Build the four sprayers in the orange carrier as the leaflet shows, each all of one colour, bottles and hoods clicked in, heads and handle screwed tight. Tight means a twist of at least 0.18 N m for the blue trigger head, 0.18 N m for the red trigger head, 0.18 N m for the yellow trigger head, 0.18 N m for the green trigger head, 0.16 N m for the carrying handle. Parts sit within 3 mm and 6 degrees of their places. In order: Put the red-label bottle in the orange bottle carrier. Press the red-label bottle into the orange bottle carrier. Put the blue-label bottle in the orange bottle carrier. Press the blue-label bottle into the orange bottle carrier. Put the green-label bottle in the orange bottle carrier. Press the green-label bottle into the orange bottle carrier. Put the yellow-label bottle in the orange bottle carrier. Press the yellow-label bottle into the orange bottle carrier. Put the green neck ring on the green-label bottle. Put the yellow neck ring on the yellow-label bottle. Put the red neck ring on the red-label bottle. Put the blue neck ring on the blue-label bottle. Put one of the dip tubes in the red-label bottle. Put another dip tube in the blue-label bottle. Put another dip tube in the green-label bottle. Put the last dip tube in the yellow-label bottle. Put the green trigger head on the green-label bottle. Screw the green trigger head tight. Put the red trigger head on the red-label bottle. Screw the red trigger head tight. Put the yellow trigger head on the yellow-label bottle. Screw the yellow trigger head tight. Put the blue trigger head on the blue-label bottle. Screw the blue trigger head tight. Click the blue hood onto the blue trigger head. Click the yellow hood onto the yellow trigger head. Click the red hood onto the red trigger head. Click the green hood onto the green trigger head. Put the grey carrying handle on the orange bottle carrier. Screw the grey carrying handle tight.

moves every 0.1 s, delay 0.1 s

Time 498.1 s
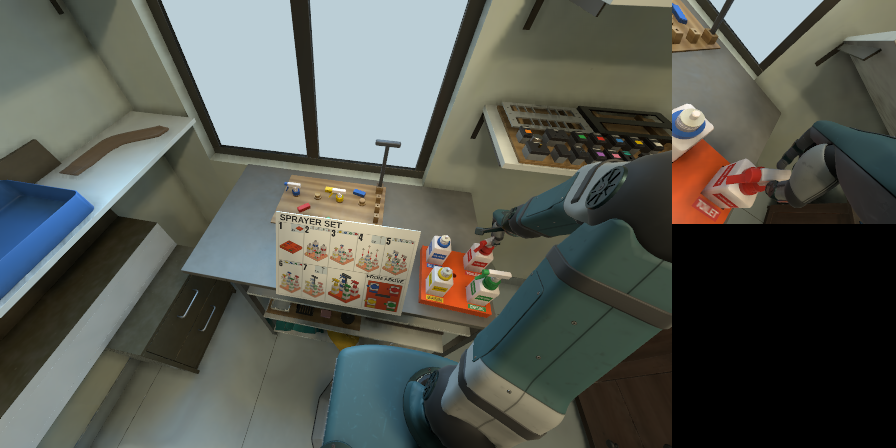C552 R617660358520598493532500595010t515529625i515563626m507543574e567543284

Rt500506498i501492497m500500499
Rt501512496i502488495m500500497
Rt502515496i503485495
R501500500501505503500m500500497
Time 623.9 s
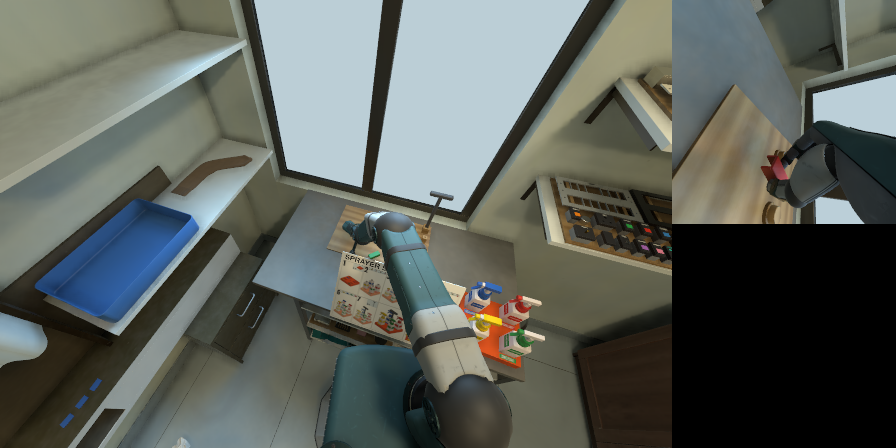C552 R522742422537587534433500574007t515531624i515561625m507545563e531623336

R551474491500508500500
R552474491499509500500
R552475490499509500500
R553476488499509500500
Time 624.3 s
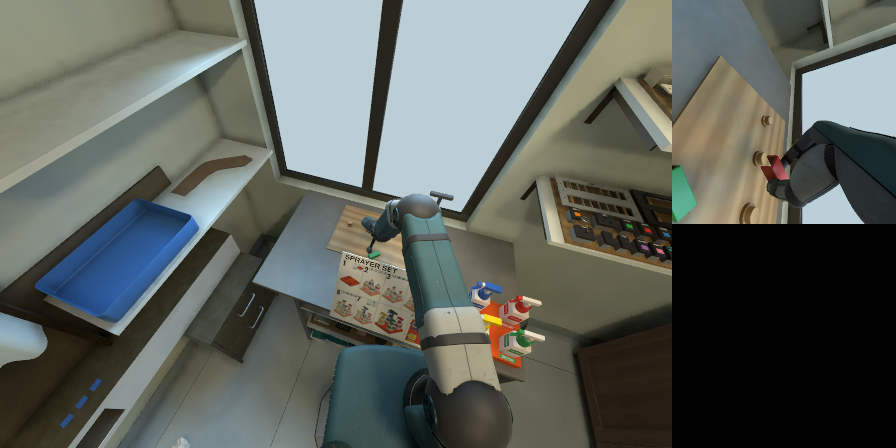C552 R543731417540587529443499582008t515531624i515561625m507545563e541609337

R553478487500509500500
R553480485500509500500
R554483483500509499500
R554485481500509499500
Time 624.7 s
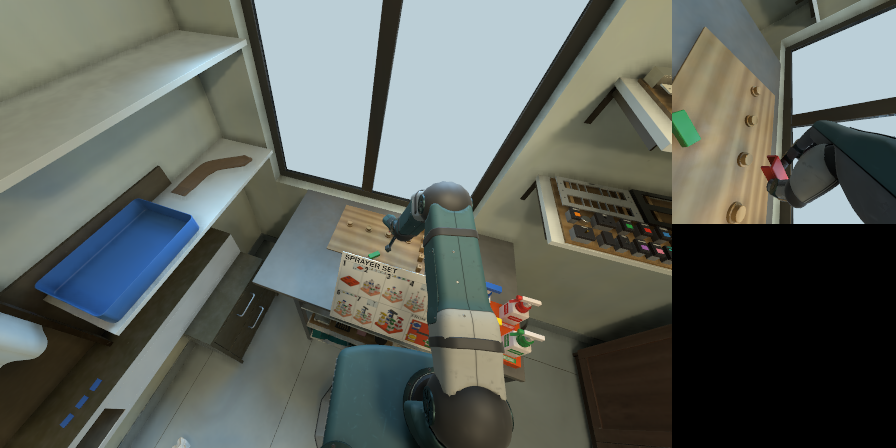C552 R564722411544587523454499589008t515531624i515561625m507545563e552598334

R554488479499510500500
R553491476499510500500
R550494475500510500500
R542496479500508500500
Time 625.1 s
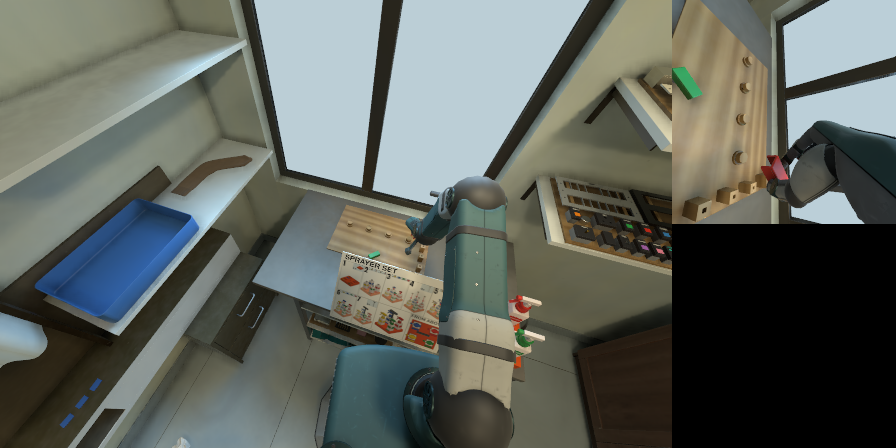C552 R586718402547587517467500594008t515531624i515561625m507545563e563591331

R532498483500506500500
R523499488500504500500
R518500490500504500500
R523499486500505500500
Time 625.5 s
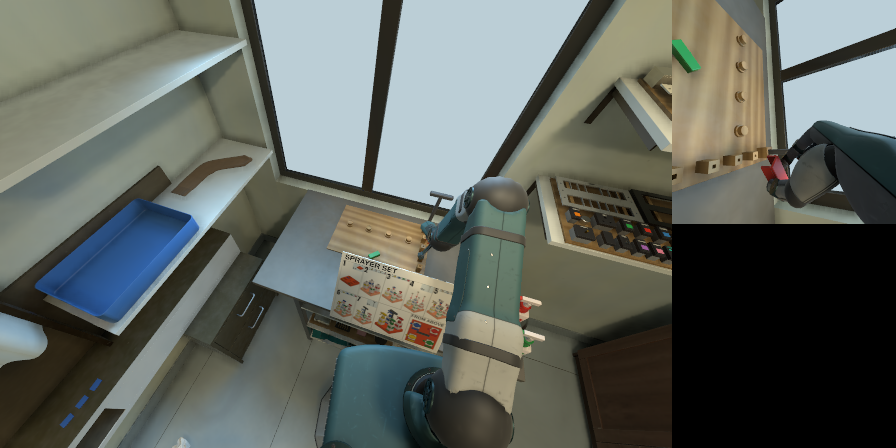C552 R597717395548587513475500597008t515531624i515561625m507545563e570589328

R531499480500507500500
R539498473500508500500
R544497468499510500500
R545495465499511500500
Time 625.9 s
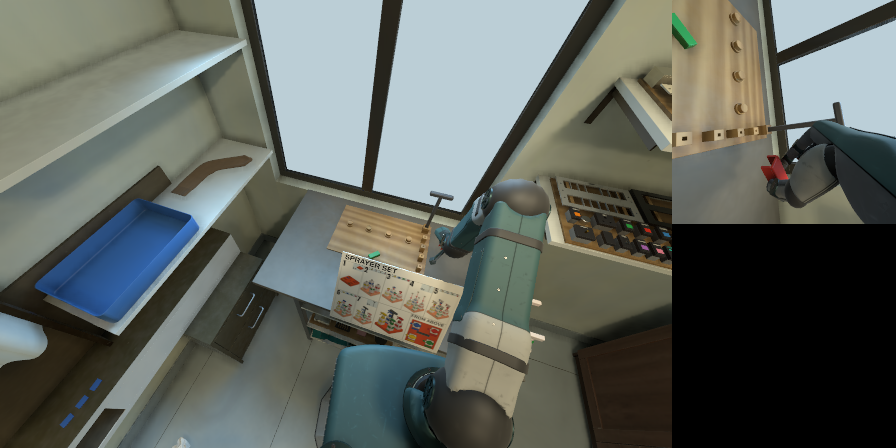C552 R611716386549587508485500599008t515531624i515561625m507545563e577588324

R545493464500511499500
R544492462500511499500
R542492460500511500500
R541490459500511500500
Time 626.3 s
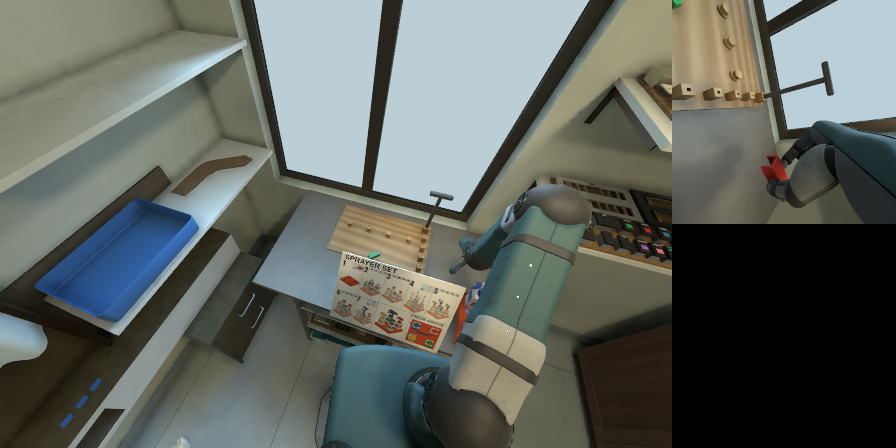C552 R628713371550587500501500600008t515531624i515561625m507545563e587584317

R540489457499511500500
R538487457499511499500
R537486456500511499500
R536486456500511500500
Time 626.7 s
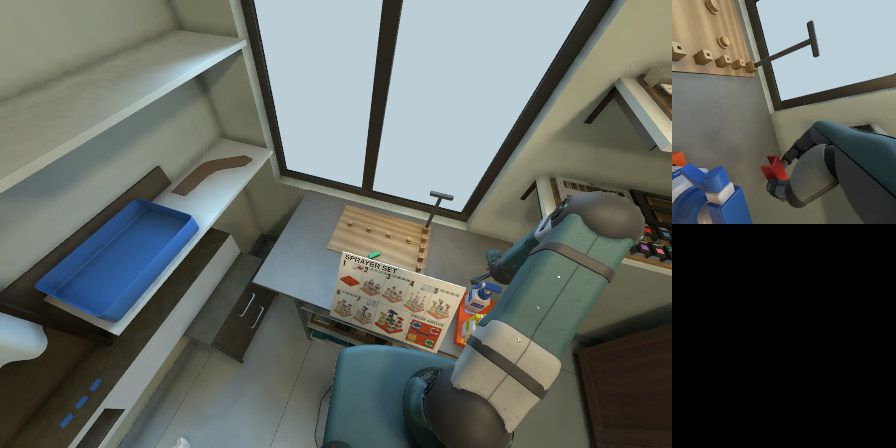C552 R644709353549587492517500599008t515531624i515561625m507545563e595579308

R536487456499512500500
R535487457500511500500
R532489460500510500500
R524496469499508500500
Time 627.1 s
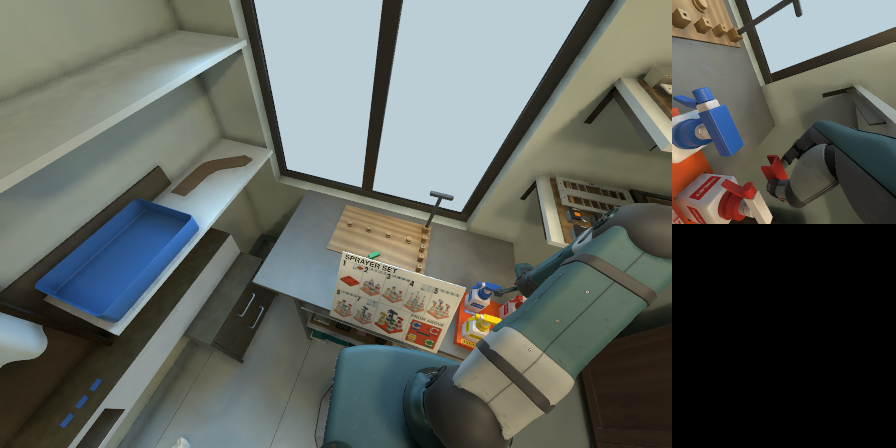C552 R658703336547587484533499595008t515531624i515561625m507545563e601574297

R516502480499505500500
R509503490
hold
hold
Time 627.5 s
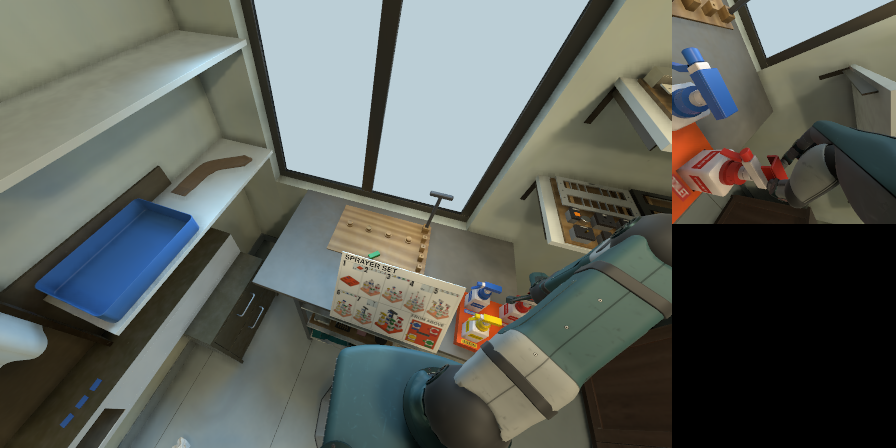C552 R664703328546587481538500592008t515531624i515561625m507545563e605573292

hold
R501505499500500498500
R502510498501500497500
R501511499
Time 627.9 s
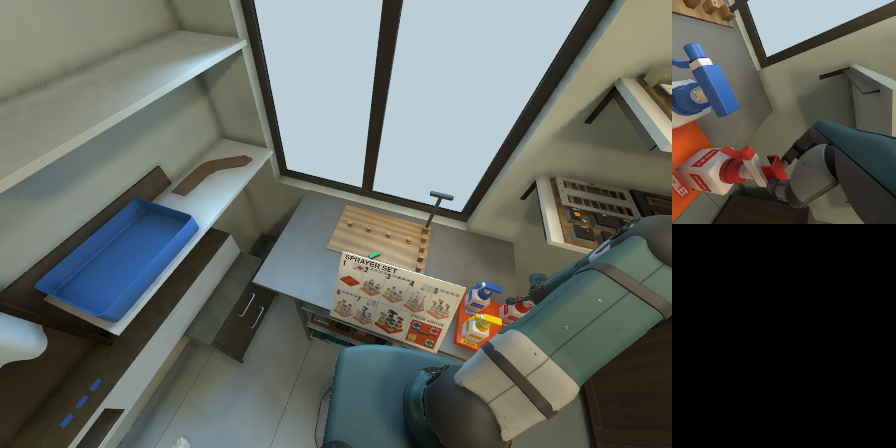C552 R664705328547586481538499592008t515531624i515561625m507545563e605574293

R500510500500500499500
R499509500
R498509500
R498506500
